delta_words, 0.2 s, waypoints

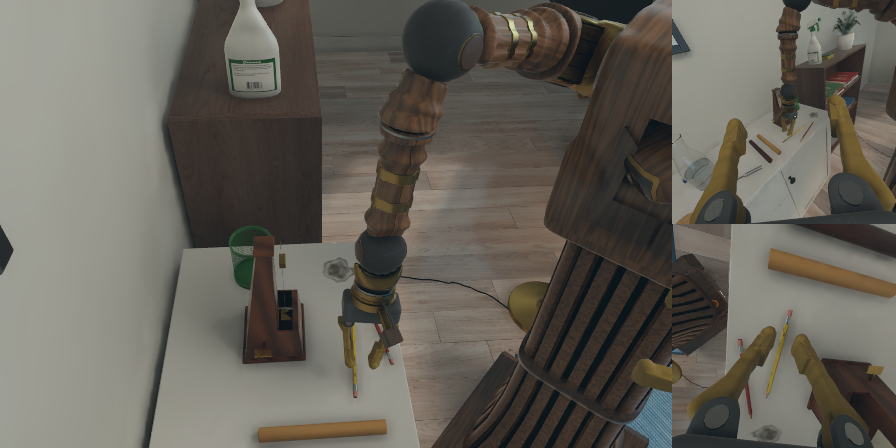R 57 772 506, -9 97 -23, -100 -9 -1, 22. L 348 466 336, -78 4 62, 62 -4 78, 100. Camera 837, 1 68 73, 100 -2 0

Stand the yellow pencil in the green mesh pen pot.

R left 10 down 29 near 6 tipaway 5 tipright 5 L left 1 away 1
